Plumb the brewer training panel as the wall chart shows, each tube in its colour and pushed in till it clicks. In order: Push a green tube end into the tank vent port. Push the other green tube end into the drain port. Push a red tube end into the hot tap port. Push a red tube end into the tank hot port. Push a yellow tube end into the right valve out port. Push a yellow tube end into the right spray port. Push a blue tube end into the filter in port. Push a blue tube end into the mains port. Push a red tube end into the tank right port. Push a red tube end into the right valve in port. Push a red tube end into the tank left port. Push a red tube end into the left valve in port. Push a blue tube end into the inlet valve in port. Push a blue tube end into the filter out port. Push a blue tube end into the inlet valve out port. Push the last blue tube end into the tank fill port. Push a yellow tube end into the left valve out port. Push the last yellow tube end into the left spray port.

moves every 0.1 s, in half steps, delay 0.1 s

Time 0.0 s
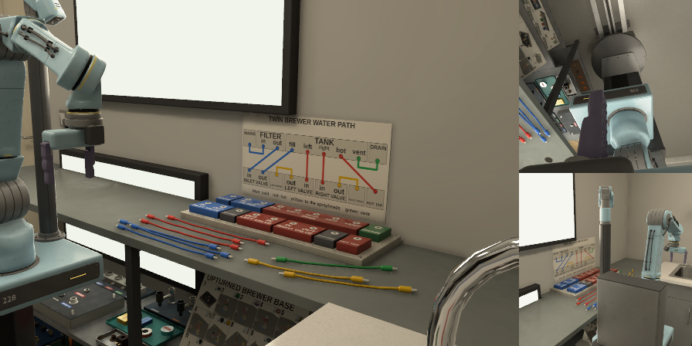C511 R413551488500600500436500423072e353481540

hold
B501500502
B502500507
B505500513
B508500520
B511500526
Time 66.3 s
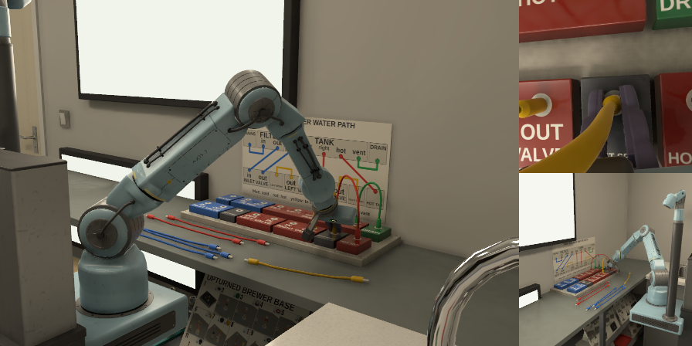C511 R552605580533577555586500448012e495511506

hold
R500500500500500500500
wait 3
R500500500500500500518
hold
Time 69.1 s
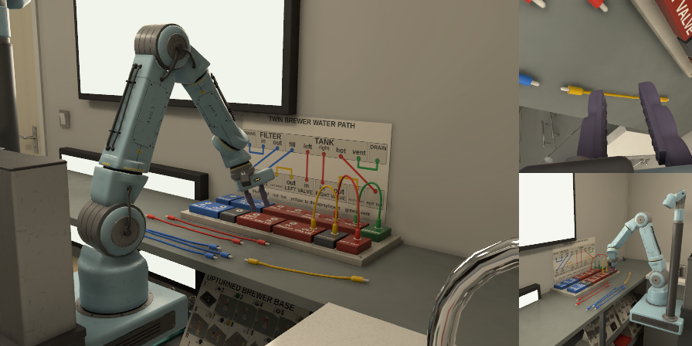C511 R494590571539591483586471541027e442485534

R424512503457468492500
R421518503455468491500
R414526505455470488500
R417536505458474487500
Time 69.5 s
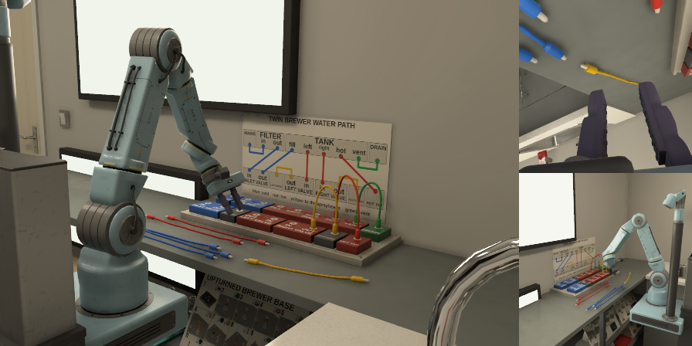C511 R477593572551579466571483568027e437488545

R425548501461478490500
R443554501468484491500
R466550500477490493500
R487536500488496495500
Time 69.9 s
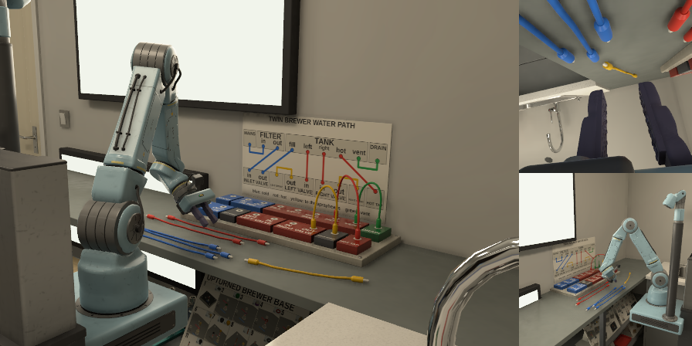C511 R463603573563564455559498581027e433498563

R498518499
R500506500
hold
hold
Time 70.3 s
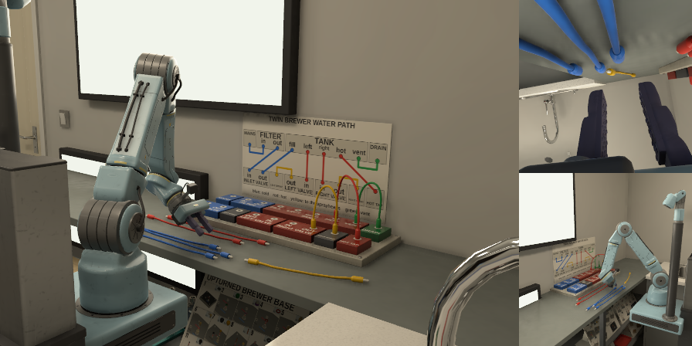C511 R462607572564561454558500581027e433500566

R511508496
R521516491
R526524491
R526528491500500503500
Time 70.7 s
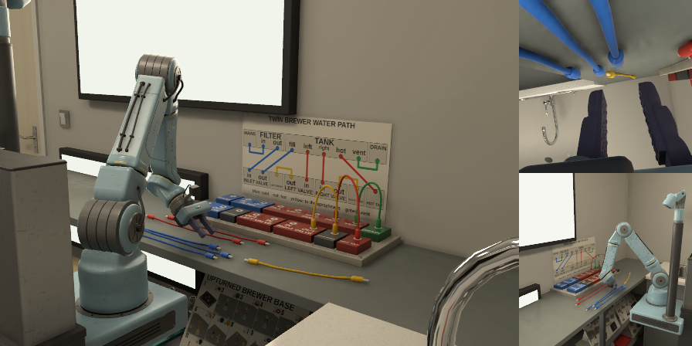C511 R465609571564561454558500581027e436502568

R519530493
R511528494
R504520498
R501512498500500500473
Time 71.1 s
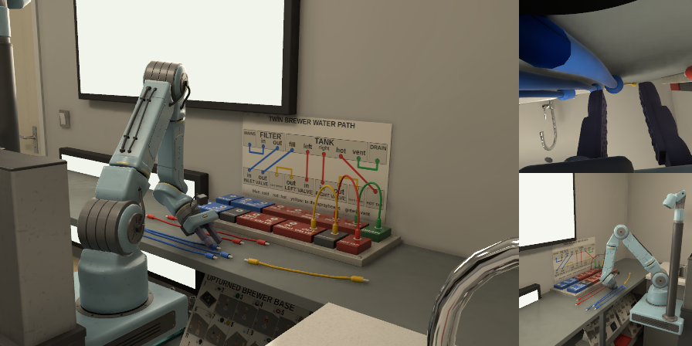C511 R468615570563562454558501581027e438505571

R500506500
hold
R497502497500500500500
hold
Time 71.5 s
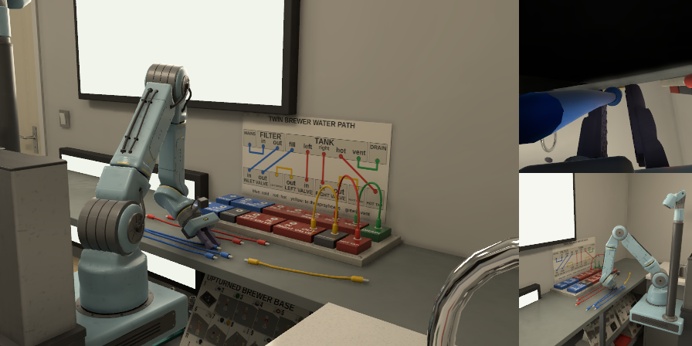C511 R469616570564562454558500581013e438506572

R498502499
R500498500
R497482503502498501500
R496460510506498502500
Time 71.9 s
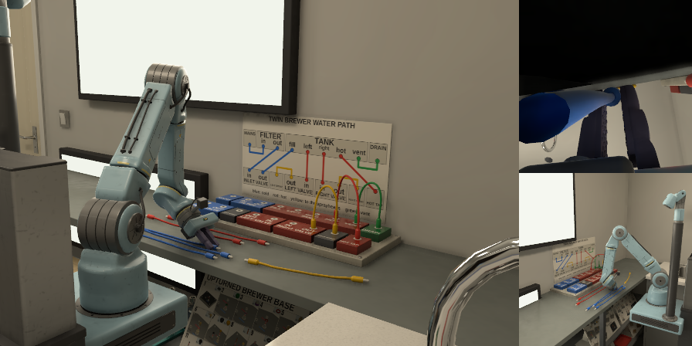C511 R469616570564562454558500581012e438504571

R496438529515494507500
R495424551525492514500
R495424567534490519500
R497432577541490520500
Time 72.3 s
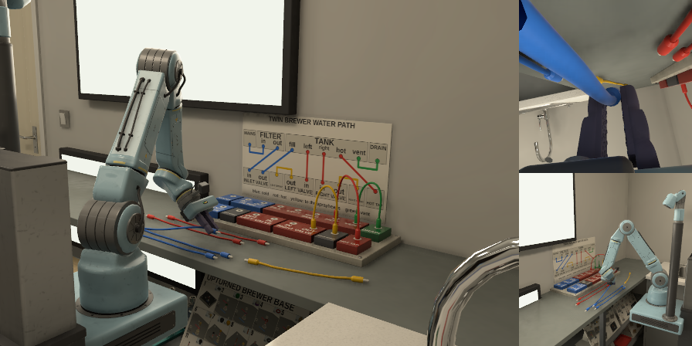C511 R467602578561572467554493584012e435492553

R499442581544494522500
R502454581546496524500
R506464579547500525500
R506468579546504526500
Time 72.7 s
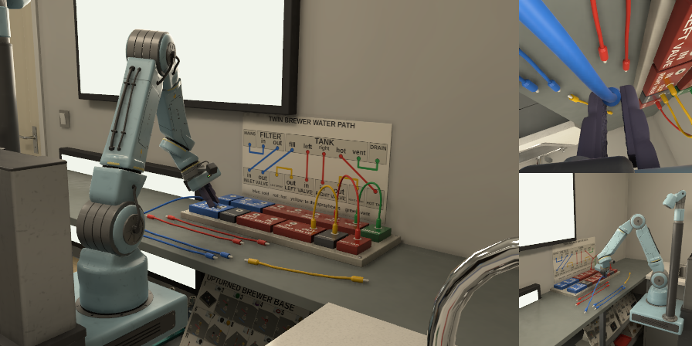C511 R468590595548588496553474580012e435486541

R509472579545508528500
R510478577543510529500
R513482580543514532500
R514486581541516532500
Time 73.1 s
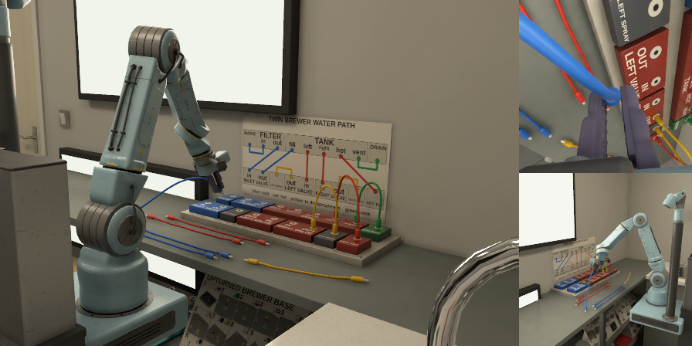C511 R469584612530592524565462566012e441486538

R519492582537520534500
R520494581535522536500
R523498586532524536500
R526502589527526536500
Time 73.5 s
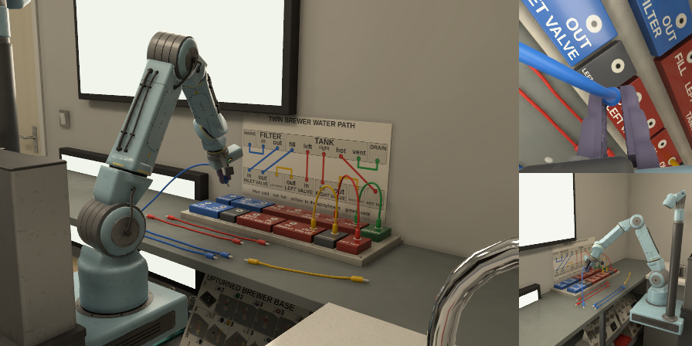C511 R474581630513588546583465544012e454492542

R530510594523526538500
R535518597520528538500
R540530598514528536500
R541540599508524531500
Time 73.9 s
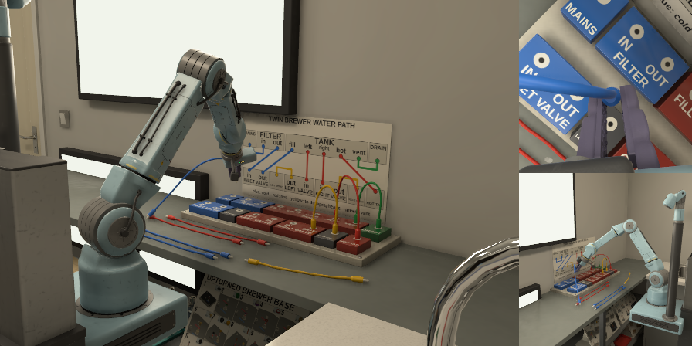C511 R481583651500581559596484522012e468505553

R537552585506520524500
R532558564503516518500
R520554538501510511500
R508544518499506504500
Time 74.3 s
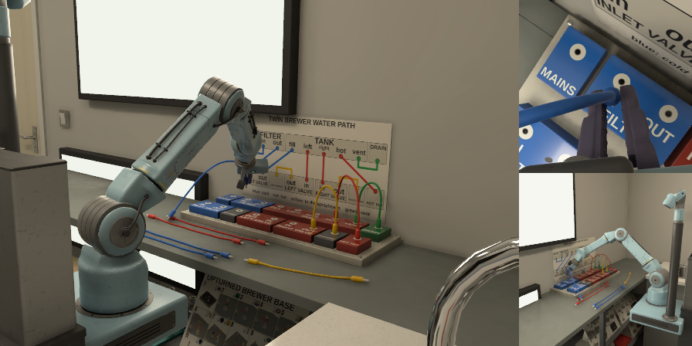C511 R489593667495579562600499508012e476520565

R502522504499502502500
hold
R501504498
hold
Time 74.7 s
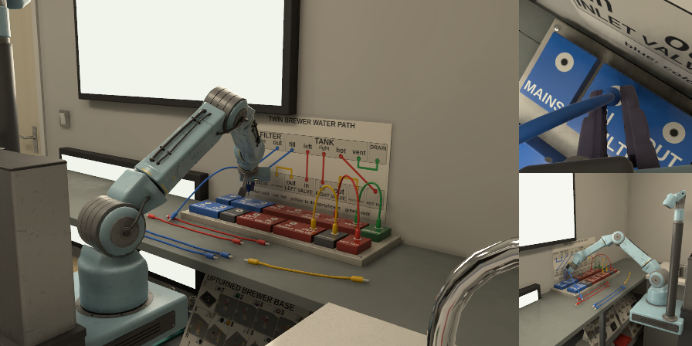C511 R489598669495579561600500507012e476521566

hold
hold
R500508497
R500516497503500500500
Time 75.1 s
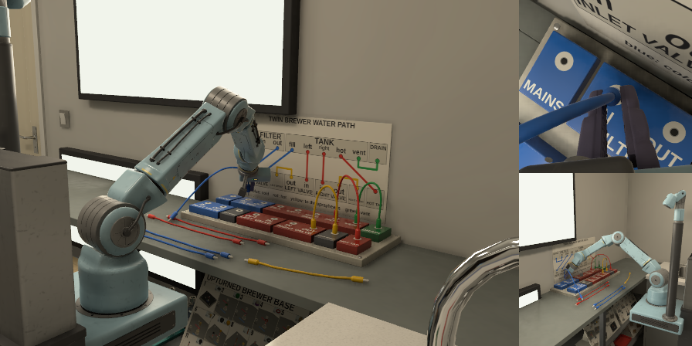C511 R489598668495579561600500507012e476521566

R500516497
R498514499
R500512500
R500516500
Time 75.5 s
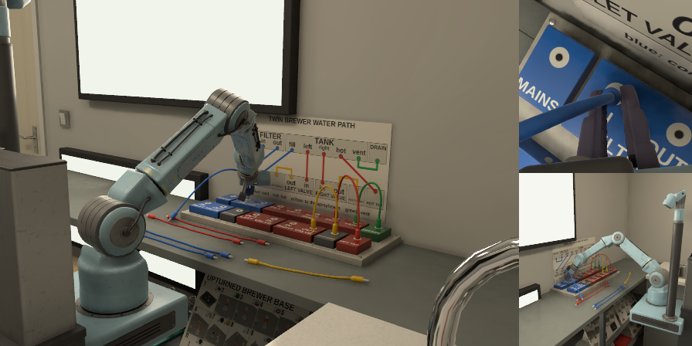C511 R489602668496578562600500507012e477523566

R500518500
R500526500
R500536500
R500544500
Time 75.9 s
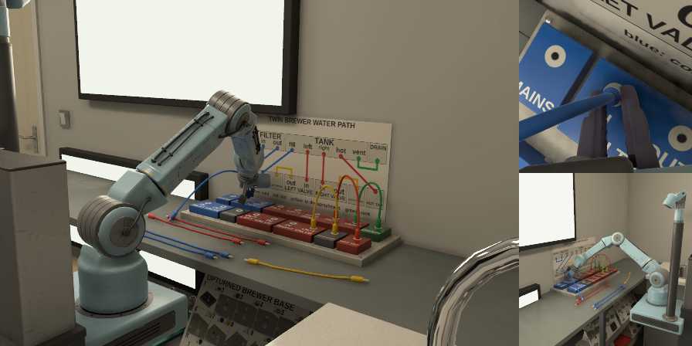C511 R489603668496577564600499507012e478524567

R500554500
R499562502
R500554500
R498550499
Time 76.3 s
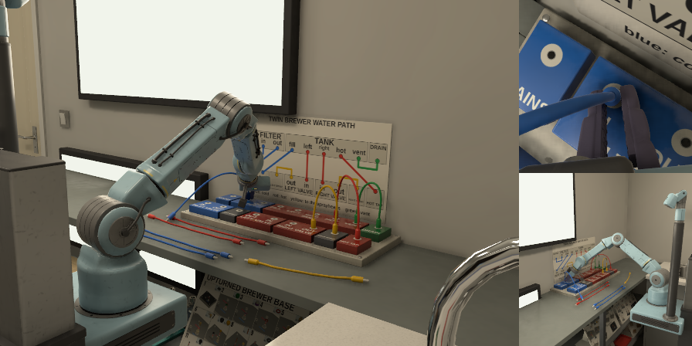C511 R489605668497575566600498507012e479525567

R498534499
R498516499
R498504499
R498498499
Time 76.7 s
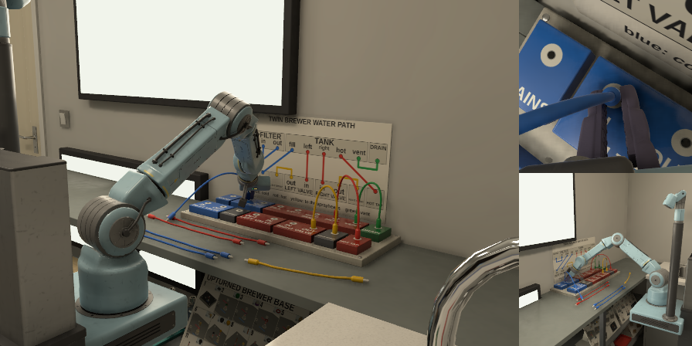C511 R489605668496577564600500507012e479525566

R498496499
hold
hold
R500500500500500500500
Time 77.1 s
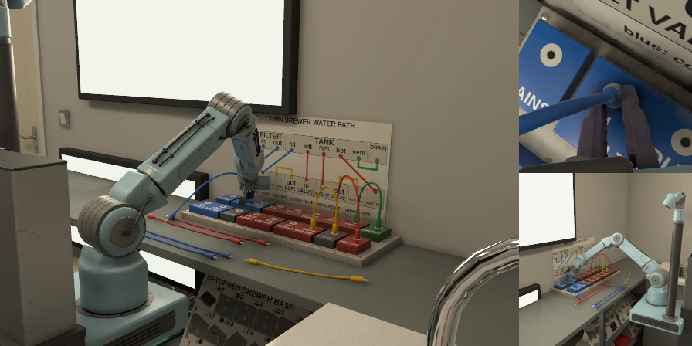C511 R489605668496578563600500507012e478524567

hold
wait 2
R500500500500500500518
hold
hold
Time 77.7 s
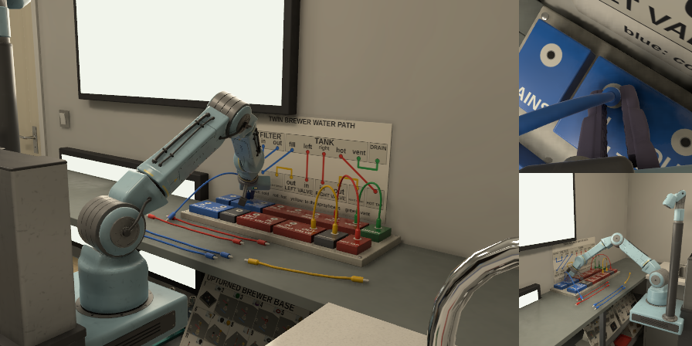C511 R489605668496578563600500507014e478524567

hold
R500498497500500500496
R493482483499502502500
R483460467497504503500
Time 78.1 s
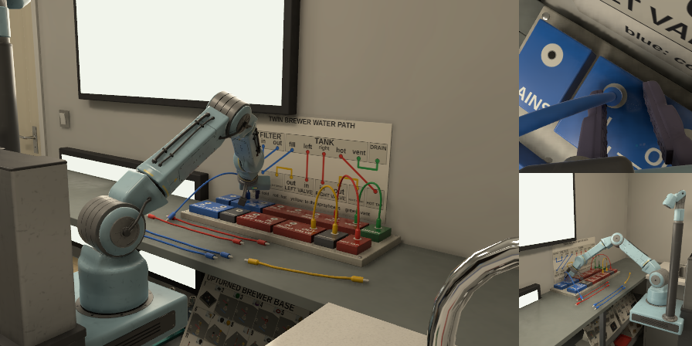C511 R489604668496578563600500507027e478523566

R464438456493512508500
R445426450487520515500
R427428456482528521500
R419436465478534523500
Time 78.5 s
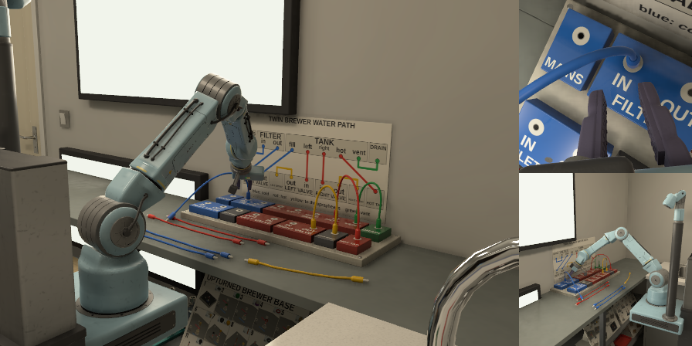C511 R480590658496581558600509495027e465507559

R416448475475538523500
R416456481475538523500
R414464486475540523500
R413472491473542522500
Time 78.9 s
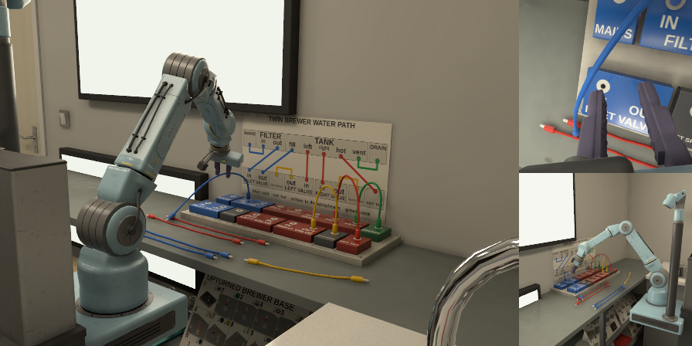C511 R462579653495590544591522465027e447498559

R415480495470542519500
R416486499470540519500
R415494501469540518500
R415502503468540515500
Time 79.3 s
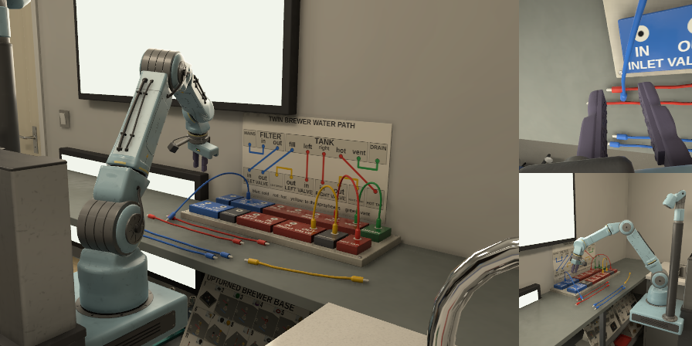C511 R444575652493596526572523434027e435498564

R416512509467540514500
R419522514468540512500
R422538520467540511500
R425550523465538510500
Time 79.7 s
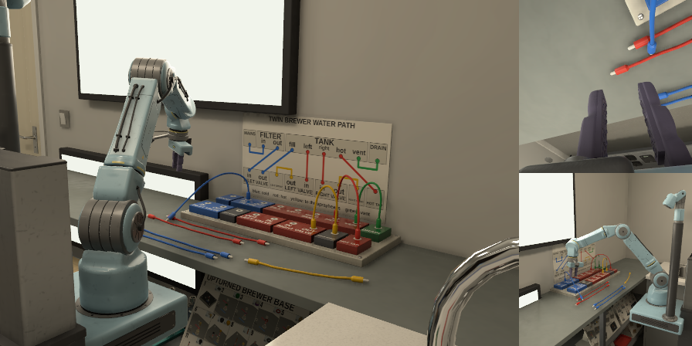C511 R425578654488599505545510411027e426507575

R448564524469532508500
R468572522472528505500
R494564516479520503500
R509546508489512501500
